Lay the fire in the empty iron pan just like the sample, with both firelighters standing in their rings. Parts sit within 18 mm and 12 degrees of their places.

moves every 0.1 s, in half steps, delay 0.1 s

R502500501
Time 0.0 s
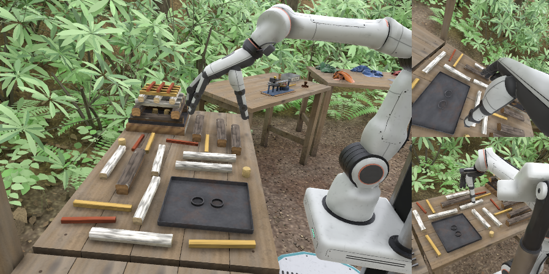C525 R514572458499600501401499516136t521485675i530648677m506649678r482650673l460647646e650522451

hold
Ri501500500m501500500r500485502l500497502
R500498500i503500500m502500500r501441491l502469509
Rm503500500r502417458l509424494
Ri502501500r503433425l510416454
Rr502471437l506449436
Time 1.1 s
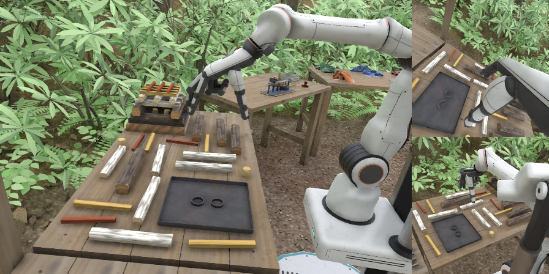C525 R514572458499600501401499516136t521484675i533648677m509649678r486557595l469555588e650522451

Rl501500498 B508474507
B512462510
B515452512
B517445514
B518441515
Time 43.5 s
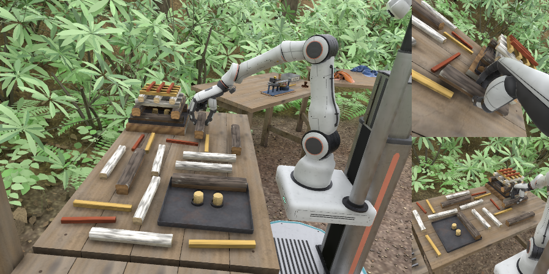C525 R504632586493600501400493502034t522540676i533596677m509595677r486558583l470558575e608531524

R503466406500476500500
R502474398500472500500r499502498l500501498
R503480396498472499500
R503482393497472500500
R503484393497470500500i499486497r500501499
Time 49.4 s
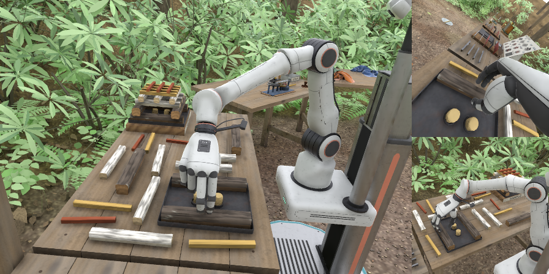C525 R508629425499600493489493401051t522531676i534603678m509603678r486559583l469557575e598533499

R477490606503528500500r500500503
R479494607503528500500l500500502
R483494611503530500500r500500503l501500502
R489496610504530498500r500500503l501500502
R493494611504530498500r500500503l501500502
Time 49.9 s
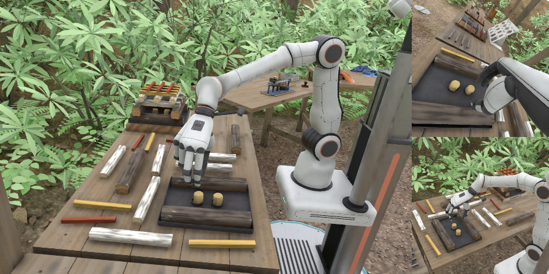C525 R501626453498600493464493407053t521530676i534604678m509604678r486558590l469556582e606530506

R497496610504532498500l501500502
R502496611504532501500r500499502
R508498613506532499500l500499501
R513498612504532498500
R517498608504532498500
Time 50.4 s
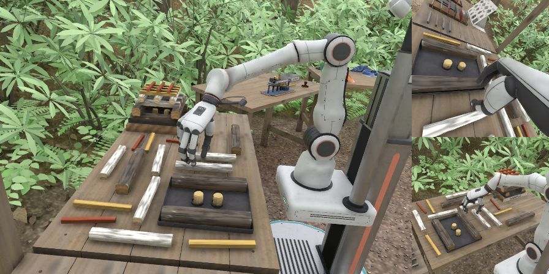C525 R500625480497600495440494420053t522530676i534604678m509604678r486557593l470556584e616529509

R523498607504532498500
R529498610504532498500
R534498606504532498500
R538500604504532498500
R545502602505532497500
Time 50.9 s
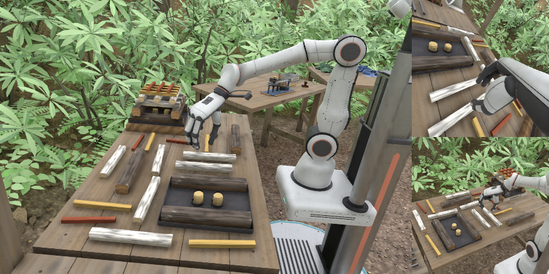C525 R507624512496600497417495444053t522530676i534604678m509604678r486557594l469555585e627529508

R549500601504532495500
R553500599503532497500
R556502596503530497500
R561502595504530495500
R564502589504530495500
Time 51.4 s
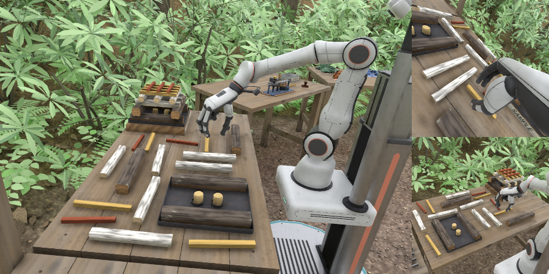C525 R520625539497600498404496471053t522530676i534604678m509604678r486557594l469555585e634530501

R569504589504530495500
R572506586504528495500
R568506578503526497500
R562508567503524497500
R547510550503518497500
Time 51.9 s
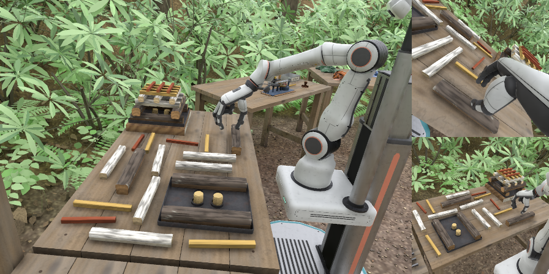C525 R538626562498600499400498497053t522530676i534604678m509604678r486557594l469555585e635531494

R534512534502512494500
R519508518
hold
hold
hold
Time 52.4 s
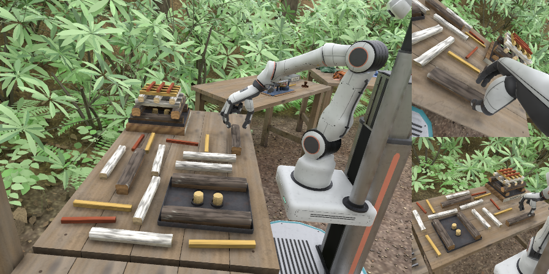C525 R546628570500600500400500507053t522530676i534604678m509604678r486557594l469555585e634531492

hold
hold
R498500499
hold
hold
hold
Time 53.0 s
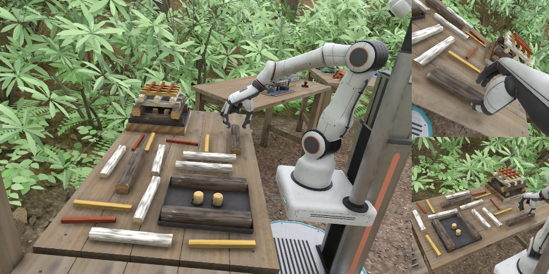C525 R546628570500600500400500507053t522530676i534604678m509604678r486557594l469555585e634531492

R503520500
R503538500
R503544500499502502500
R503538500
R501528498
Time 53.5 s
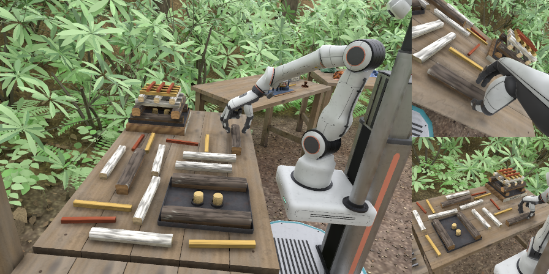C525 R546635570500600499400500508053t522530676i534604678m509604678r486557594l469555585e633530494

R500520500
R500510500
hold
hold
hold
R500500500
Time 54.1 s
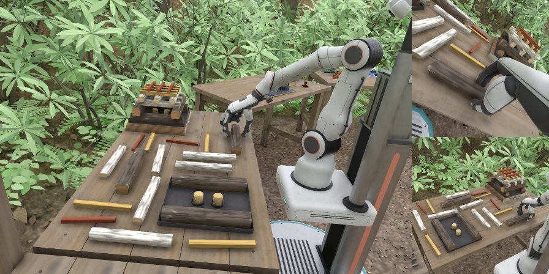C525 R546639570499600500400500508053t522530676i534604678m509604678r486557594l469555585e631530496

Rt500505501i500494500m500494500
Rt500510501i500488500m500488500
Rt500503499i499498499m499498499
Rt501514497i499493499m499493498r500500497l501501497
Rt502524493i498489497m499490496r500500496l501501496
Rt502530491i498485496m500485495r500500496
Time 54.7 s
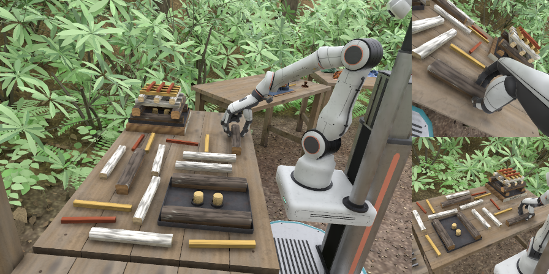C525 R546639570500600500400500508036t522538676i533595678m509596677r486557592l470556583e631530496

Rr500500496l501501496
Rt503529491i499485496m499486495r500500496
R498488499m499486495r500501496l501501497
R494470498r500501496l500501497
R477456486r500501496l500501497
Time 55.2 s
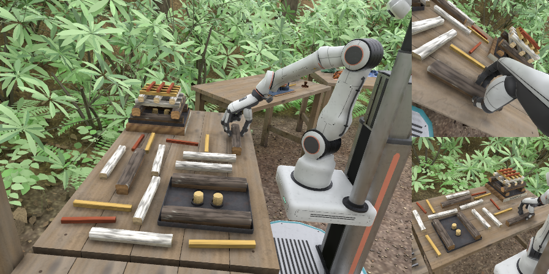C525 R546638570500600500400500508034t522539676i534595678m509595677r486558586l470557577e632530496

R452454470
R431460455500498500500r499501497l500501497
R418468445
R413474436i498486496r499502498
R414478431
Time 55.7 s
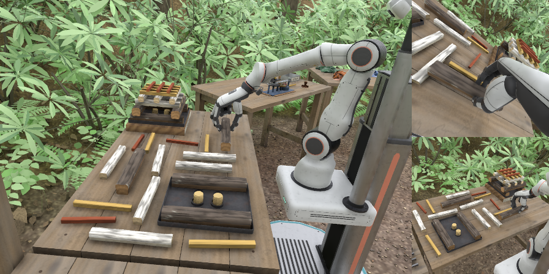C525 R532628561500600501400500507034t522539676i534594678m509595677r486558581l469559573e636530496

R417480428
R421482424t503528491r500502499
R427484416
R434486414
R442486410
